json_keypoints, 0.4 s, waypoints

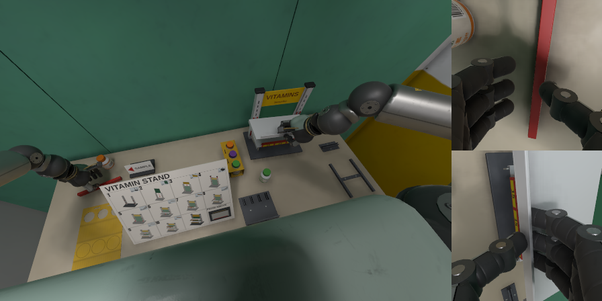R 467 -338 264, 51 6 -86, 86 -4 50, 0, tips 0 -8 143, 23 7 146, 0 7 146, -23 6 146. L 550 496 56, 19 4 -98, -95 -23 -20, 22, tips 0 21 145, 23 -19 146, 0 -19 146, -23 -19 146. Base. Camera 122 -16 786, 52 -12 -84, -23 -97 0
{"right": {"points": [406.1, -345.6, 366.9, 458.3, -337.9, 258.6, 475.5, -338.7, 268.7], "thumb": [0.0, -7.8, 142.6], "index": [23.0, 7.0, 146.0], "middle": [0.0, 6.5, 146.1], "ring": [-23.0, 6.1, 146.1]}, "left": {"points": [527.1, 491.1, 173.5, 530.2, 491.7, 51.7, 570.1, 501.2, 60.0], "thumb": [0.0, 20.6, 145.0], "index": [23.0, -18.7, 146.3], "middle": [0.0, -18.9, 146.4], "ring": [-23.0, -18.7, 146.4]}, "base": [0.0, 0.0, 0.000]}

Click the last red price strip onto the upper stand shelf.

{"right": {"points": [400.5, -385.4, 376.7, 447.5, -389.7, 266.0, 465.2, -390.8, 275.3], "thumb": [0.0, 21.2, 123.6], "index": [23.0, -12.3, 135.6], "middle": [0.0, -15.5, 134.1], "ring": [-23.0, -15.9, 133.1]}, "left": {"points": [527.3, 491.3, 173.4, 530.2, 491.7, 51.6, 570.3, 501.2, 59.8], "thumb": [0.0, 20.5, 145.0], "index": [23.0, -18.9, 146.3], "middle": [0.0, -19.0, 146.3], "ring": [-23.0, -18.8, 146.4]}, "base": [0.0, -0.1, 0.000]}
